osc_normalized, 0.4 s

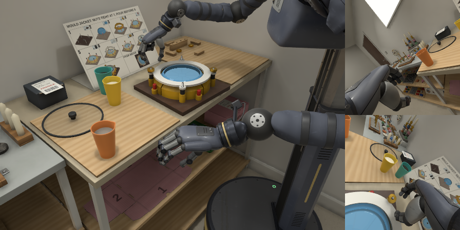R 542 -212 934, 0 0 -100, 95 31 0, 41, tips 14 19 124, 24 74 125, 7 75 125, -10 40 66, -21 39 60. L 374 355 916, 50 7 -87, -86 -11 -50, 44, tips 15 -18 124, 21 -76 125, 4 -77 125, -12 -77 121, -27 -78 109. Base. Camera 302 863 1396, 12 -82 -56, -99 -14 -1

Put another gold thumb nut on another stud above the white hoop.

[-0.115, -0.457, -0.030, -0.004, 0.006, -0.452, 0.15, 0.000, 0.000, 0.000, 0.000, 0.000, 0.000, 0.000, 0.000, 0.000, 0.000, 0.000, 0.000, 0.000, 0.000, 0.000, 0.000, 0.000, 0.000, 0.000, 0.000, 0.000, 0.09, 0.000, 0.000, 0.000, 0.000, 0.000, 0.000, 0.000, 0.000, 0.000, 0.000, 0.000, 0.000, 0.000, 0.000, 0.000, 0.000, 0.000, 0.000]
